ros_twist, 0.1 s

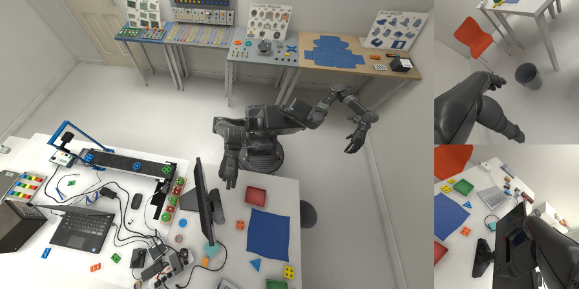R 546 -406 438, 0 0 -100, 97 -23 0, 56, tips 15 11 124, 24 82 125, 6 82 125, -10 40 66, -21 40 60. L 247 472 73, 1 0 -100, -91 42 0, 96, tips 15 12 123, 21 -106 124, 4 -106 125, -13 -107 122, -28 -104 102. Base. Camera 760 -459 1163, -47 -1 -88, 5 100 -3

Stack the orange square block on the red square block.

right_twist: {linear: {x: 0.065, y: 0.028, z: -0.128}, angular: {x: 0.00, y: 0.00, z: 0.00}}
right_gripper: {position: 0.063}
right_thumb: {thumb_x: 0.000, thumb_y: -0.020, thumb_z: 0.000}
right_index: {index_x: 0.000, index_y: 0.020, index_z: 0.000}
right_middle: {middle_x: 0.000, middle_y: 0.030, middle_z: 0.000}
right_ring: {ring_x: 0.000, ring_y: 0.000, ring_z: 0.000}
right_little: {little_x: 0.000, little_y: 0.000, little_z: 0.000}
left_twist: {linear: {x: 0.000, y: 0.000, z: 0.000}, angular: {x: 0.00, y: 0.00, z: 0.00}}
left_gripper: {position: 0.096}
left_thumb: {thumb_x: 0.000, thumb_y: 0.000, thumb_z: 0.000}
left_index: {index_x: 0.000, index_y: 0.000, index_z: 0.000}
left_middle: {middle_x: 0.000, middle_y: 0.000, middle_z: 0.000}
left_ring: {ring_x: 0.000, ring_y: 0.000, ring_z: 0.000}
left_little: {little_x: 0.000, little_y: 0.000, little_z: 0.000}
cmd_vel: {linear: {x: 0.000, y: 0.000}, angular: {z: 0.00}}
